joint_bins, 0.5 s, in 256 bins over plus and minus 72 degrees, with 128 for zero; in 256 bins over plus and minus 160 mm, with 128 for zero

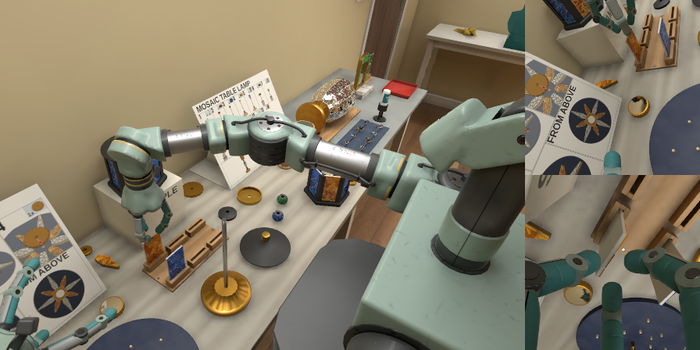R joints 96 -5 -102 43 -109 104 15, 617 27 132, 0 0 -100, -100 2 0, 23, tips 0 -20 146, 17 10 147, -17 10 146. L joints 29 53 -2 99 -93 86 -162, 518 288 237, 41 -86 -30, -91 -42 -2, 142, tips 0 82 147, 71 -41 147, -71 -41 147. Torso joints 277. Base. Camera 85 393 767, 41 -68 -60, -84 -55 4

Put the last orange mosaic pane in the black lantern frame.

123 128 128 128 127 123 131 29 128 130 128 125 126 128 131 126 128 128 128 128 128 128 128 128 255 128 128 128 128 128 128 128 128 128 128 128 128 128
